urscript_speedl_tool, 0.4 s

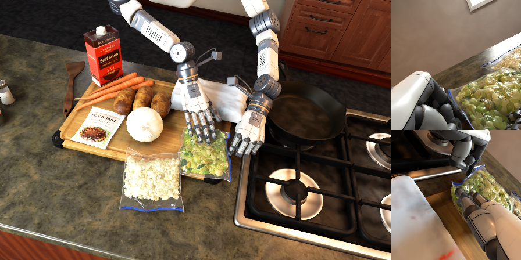R 88 721 683, 15 99 4, 31 0 -95, 29, tips 56 104 74, 26 143 97, 4 153 102, -18 145 98, -39 121 88. L 170 695 530, -32 89 -31, 18 38 91, 0, tips 21 -43 81, 18 -42 123, 6 -44 74, -10 -40 66, -22 -39 59. Camera 741, 7 75 66, 100 -10 0

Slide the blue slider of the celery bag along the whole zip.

speedl(in_tool([0.000, 0.000, 0.000, 0.00, 0.00, 0.00]), a=5) # right
rq_move(185) # right
set_thumb([0.000, 0.000, 0.000]) # right
set_index([0.000, 0.000, 0.000]) # right
set_middle([0.000, 0.000, 0.000]) # right
set_ring([0.000, 0.000, 0.000]) # right
set_little([0.000, 0.000, 0.000]) # right
speedl(in_tool([-0.010, -0.075, 0.025, 0.04, -0.05, -0.12]), a=5) # left
rq_move(255) # left
set_thumb([0.000, 0.000, 0.000]) # left
set_index([-0.002, -0.004, 0.002]) # left
set_middle([0.000, 0.000, 0.000]) # left
set_ring([0.000, 0.000, 0.000]) # left
set_little([0.000, 0.000, 0.000]) # left
